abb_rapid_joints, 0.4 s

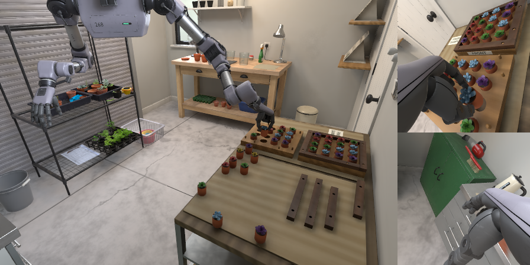R joints -41 8 139 2 -61 7, 259 -290 214, 0 0 -100, 100 0 0, 96, tips 15 -12 123, 26 105 124, 5 106 125, -16 106 122, -40 102 103. L joints -20 44 79 8 -72 111, 246 679 111, 0 0 -100, 24 -97 0, 16, tips 15 -25 124, 22 -67 125, 5 -45 63, -12 -43 56, -28 -40 51. Torso joints 789. Base. Camera 1235 317 622, -88 4 -46, 5 100 -2
T_ROB_R: MoveAbsJ [-40.8,8.5,138.7,1.9,-60.9,7.2], vmax, fine, tool0;
T_ROB_R: g_MoveTo 96.0;
T_ROB_R: Set_thumb [15.0,-12.1,123.1];
T_ROB_R: Set_index [25.9,105.4,124.4];
T_ROB_R: Set_middle [5.0,106.3,125.3];
T_ROB_R: Set_ring [-16.1,106.2,121.7];
T_ROB_R: Set_little [-39.7,102.0,103.2];
T_ROB_L: MoveAbsJ [-19.6,44.2,79.4,8.5,-71.9,111.2], vmax, fine, tool0;
T_ROB_L: g_MoveTo 15.9;
T_ROB_L: Set_thumb [15.1,-25.2,123.9];
T_ROB_L: Set_index [22.3,-67.3,125.3];
T_ROB_L: Set_middle [5.0,-45.0,62.8];
T_ROB_L: Set_ring [-11.8,-43.0,55.9];
T_ROB_L: Set_little [-27.8,-40.4,51.1];
Set_torso [788.9];
Set_base [0.0,0.0,0.0];

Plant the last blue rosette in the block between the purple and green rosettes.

T_ROB_R: MoveAbsJ [-40.8,8.3,138.7,1.8,-61.0,7.1], vmax, fine, tool0;
T_ROB_L: MoveAbsJ [-20.3,44.9,78.9,9.2,-71.4,111.8], vmax, fine, tool0;
T_ROB_L: g_MoveTo 0.5;
T_ROB_L: Set_thumb [17.3,-36.2,121.2];
T_ROB_L: Set_index [21.3,-57.3,122.7];
T_ROB_L: Set_middle [5.0,-44.8,63.2];
T_ROB_L: Set_ring [-11.6,-42.7,55.9];
T_ROB_L: Set_little [-27.6,-40.5,51.1];
